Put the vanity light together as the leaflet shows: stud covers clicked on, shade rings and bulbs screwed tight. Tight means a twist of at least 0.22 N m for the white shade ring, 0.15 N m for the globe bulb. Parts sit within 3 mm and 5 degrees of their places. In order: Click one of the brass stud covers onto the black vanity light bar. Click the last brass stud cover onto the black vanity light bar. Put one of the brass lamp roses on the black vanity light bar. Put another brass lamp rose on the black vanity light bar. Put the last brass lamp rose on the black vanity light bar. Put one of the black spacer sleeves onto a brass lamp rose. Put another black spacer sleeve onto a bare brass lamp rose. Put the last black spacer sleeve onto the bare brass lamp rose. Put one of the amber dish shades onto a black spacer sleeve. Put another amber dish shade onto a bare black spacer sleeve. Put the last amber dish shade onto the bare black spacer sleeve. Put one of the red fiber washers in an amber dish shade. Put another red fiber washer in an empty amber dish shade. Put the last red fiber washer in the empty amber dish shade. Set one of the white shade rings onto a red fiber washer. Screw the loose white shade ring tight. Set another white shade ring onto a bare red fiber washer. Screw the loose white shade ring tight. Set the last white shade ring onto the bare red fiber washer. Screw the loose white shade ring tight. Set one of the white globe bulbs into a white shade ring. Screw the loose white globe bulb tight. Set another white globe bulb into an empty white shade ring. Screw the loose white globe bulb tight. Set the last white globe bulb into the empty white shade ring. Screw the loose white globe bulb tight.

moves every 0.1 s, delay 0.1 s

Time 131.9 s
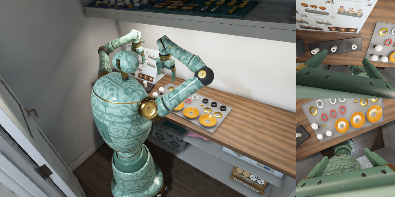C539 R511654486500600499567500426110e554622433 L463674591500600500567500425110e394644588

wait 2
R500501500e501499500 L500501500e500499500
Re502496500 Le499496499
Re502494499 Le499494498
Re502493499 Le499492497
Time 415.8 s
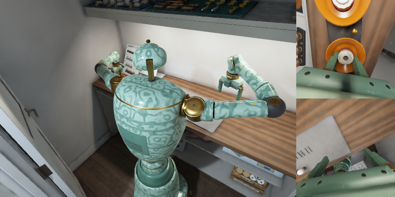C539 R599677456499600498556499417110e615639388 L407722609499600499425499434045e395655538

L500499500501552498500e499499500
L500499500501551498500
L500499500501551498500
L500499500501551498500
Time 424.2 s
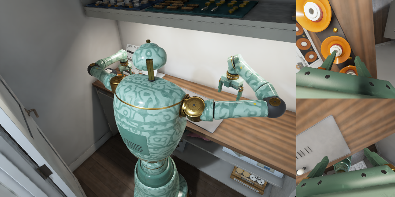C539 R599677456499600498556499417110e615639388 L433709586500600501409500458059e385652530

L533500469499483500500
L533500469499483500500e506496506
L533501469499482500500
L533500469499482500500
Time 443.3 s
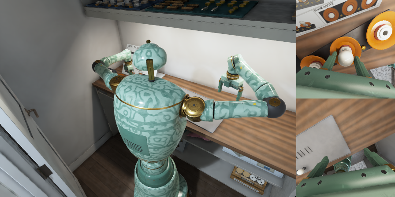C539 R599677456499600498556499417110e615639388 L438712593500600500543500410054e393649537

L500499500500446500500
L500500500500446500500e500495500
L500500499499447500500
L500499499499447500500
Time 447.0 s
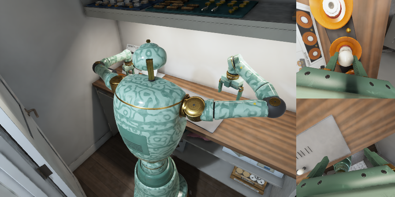C539 R599677456499600498556499417110e615639388 L439713593500600500412500453043e393652537

L499499500501554499500e500499501
L500499500501554499500
L500499500501553499500
L500499500501553499500
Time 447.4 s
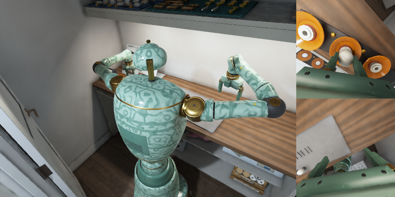C539 R599677456499600498556499417110e615639388 L439713593499600500402499522043e393652537

L500499500500554499500
L500499500500542499500
L500498500500521499500
hold
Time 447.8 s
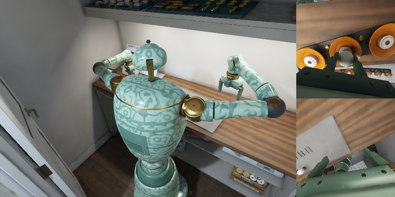C539 R599677456499600498556499417110e615639388 L438713593499600500450499586043e393654536

hold
L500498500500500499510
hold
hold
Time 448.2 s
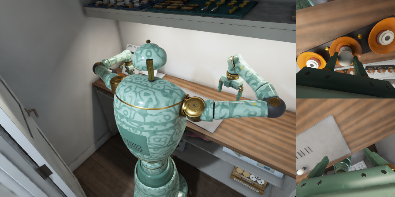C539 R599677456499600498556499417110e615639388 L438713593499600501454499589046e393654536

hold
L500500499499496500500
L500500499499478500500
L500500499500459500500
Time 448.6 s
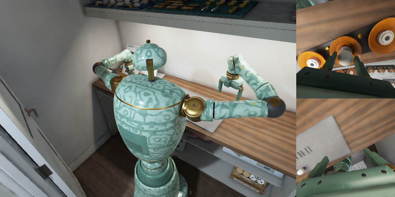C539 R599677456499600498556499417110e615639388 L439713593500600500453500588053e393654536

L499500499500449501500e500495500
L499500499500447501500
L500499500500447500500
L500500500499447500500
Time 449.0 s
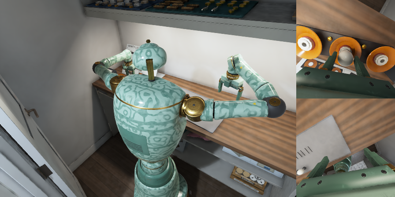C539 R599677456499600498556499417110e615639388 L438713593500600500412500547053e393652536

L500499500499447500500
L500499499500447501500
L500499499500448501500
L500500500499447500500e501495501
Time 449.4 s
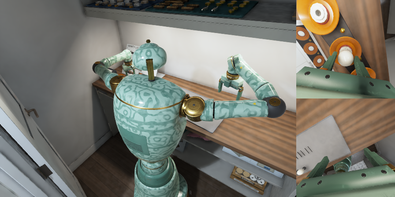C539 R599677456499600498556499417110e615639388 L439713593500600500408500462053e393652536

L500500500499447500500
L500499500500447501500
L499500499500447501500
L500499499500447500500
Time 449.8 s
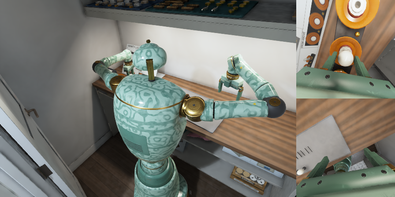C539 R599677456499600498556499417110e615639388 L439713593500600500462500408053e393650537

L500499500499448500500
L500500500499448500500
L500500499499447500500e501495501
L499500499499447501500
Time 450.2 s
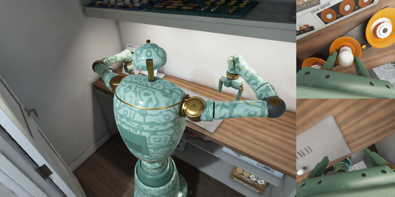C539 R599677456499600498556499417110e615639388 L439713593500600500538500408053e393650537

L500499500500448501500
L500500500500447500500
L500499499500447500500
L500499499499447500500
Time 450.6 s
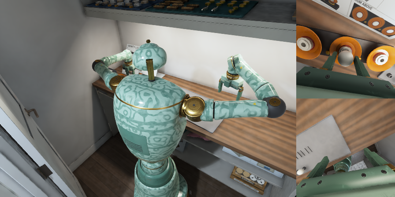C539 R599677456499600498556499417110e615639388 L439713593500600500588500452053e393648537

L500499500499448500500
L500500500499448500500e501495501
L500500499500447501500
L500499499500450501500
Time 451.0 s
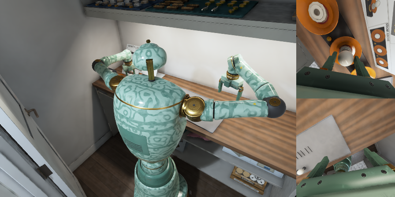C539 R599677456499600498556499417110e615639388 L439713593500600500593500538053e393647537

L499499500500469500500
L499500500500489500500
hold
L500500499500500500485
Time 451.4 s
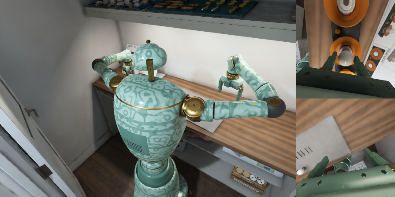C539 R599677456499600498556499417110e615639388 L438713593500600500565500576053e393647537

hold
L500499500
hold
L500499499500504500500
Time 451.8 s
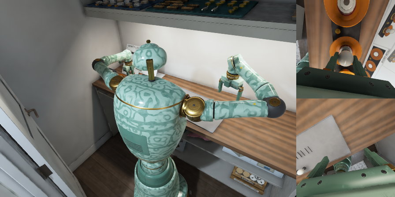C539 R599677456499600498556499417110e615639388 L439713593500600500565500576043e393647537

L500499499500522500494
L500499499501541499500
L499499499501550499500
L500499499501552499500
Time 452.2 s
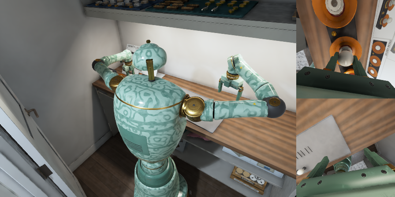C539 R599677456499600498556499417110e615639388 L439713593500600500585500553043e393647537

L500499500501551499500e499500499
L500499500500551498500
L500499500500552498500
L500499499500552498500
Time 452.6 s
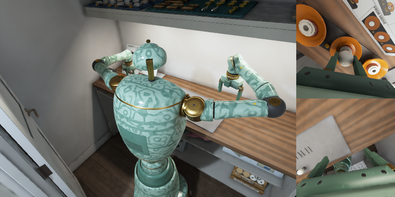C539 R599677456499600498556499417110e615639388 L438713593499600500598501479043e393648537

L500499499500552498500
L500499499500552498500
L500499499499552498500
L500499499499552499500e501499501
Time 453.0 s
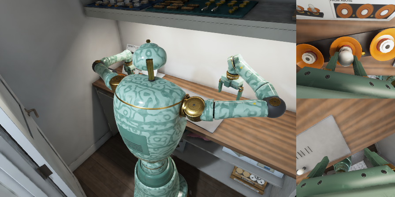C539 R599677456499600498556499417110e615639388 L438713593499600501555501417043e393650536

L500499499499552499500
L500499499499551499500
L500499499500551500500
L500499499500552500500
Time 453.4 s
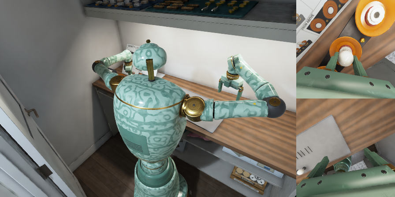C539 R599677456499600498556499417110e615639388 L438713593500600501482501402043e393650536

L500499499500552500500
L500499499500552500500
L500499499500552499500
L500499499500552499500e499499499
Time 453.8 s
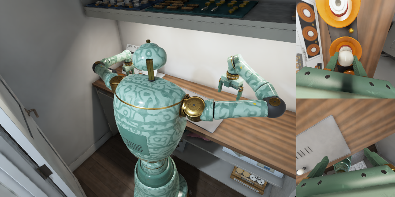C539 R599677456499600498556499417110e615639388 L438713593500600500419500441043e393652537

L500499499500552499500
L500499499500552499500
L500499499501552499500
L500499499501552499500
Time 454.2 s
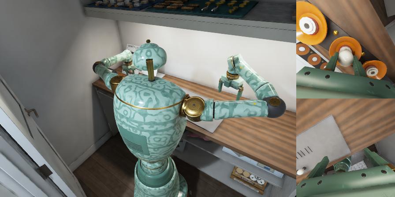C539 R599677456499600498556499417110e615639388 L439713593499600500401499515043e393652537

L500499499500552499500
L500499499500548499500
L500498499500530499500
L499498499500512499500
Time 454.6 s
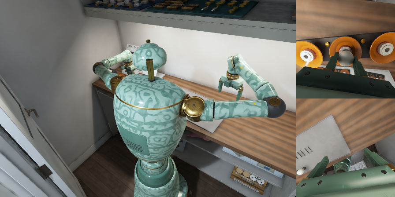C539 R599677456499600498556499417110e615639388 L439714593499600501437499578043e393654536

hold
hold
hold
L500498499499502500511
hold
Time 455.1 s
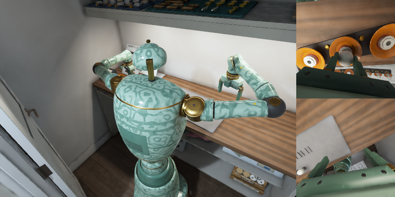C539 R599677456499600498556499417110e615639388 L439714593500600501444500583043e392654536

L500499499500502500500
L500500500
L499497500
L500491500
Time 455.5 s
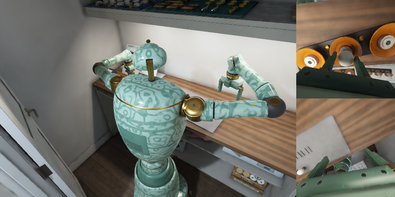C539 R599677456499600498556499417110e615639388 L439713593500600500445500584054e393654536

L500482499500499500500
L500473499500498500500e500490500
L505471496500494500505
L514477490500488500500
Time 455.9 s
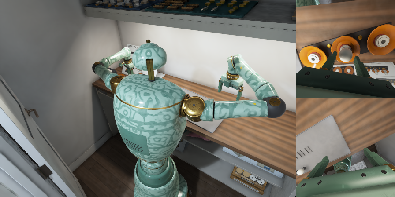C539 R599677456499600498556499417110e615639388 L439706593500600500444500583054e392652536

L521485485499484500500
L523491483499482501500
L524496483499482501500
L523498483500482500500
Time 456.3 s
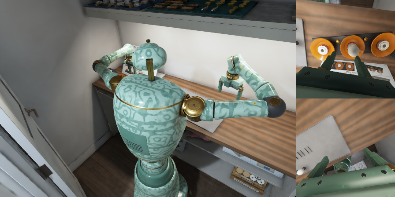C539 R599677456499600498556499417110e615639388 L446699588500600500428500569059e394649537

L522499484500482500500
L523499484500482500500
L523499485499482500500
L522500485499482500500
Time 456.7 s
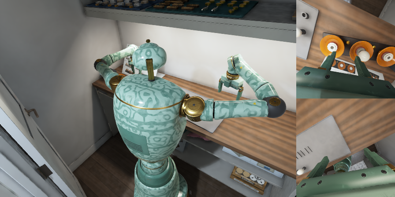C539 R599677456499600498556499417110e615639388 L457698581500600501412500547059e397648539

L522500484500482500500e509493505
L523500483500482500500
L524499483500482500500
L524499483500482500500
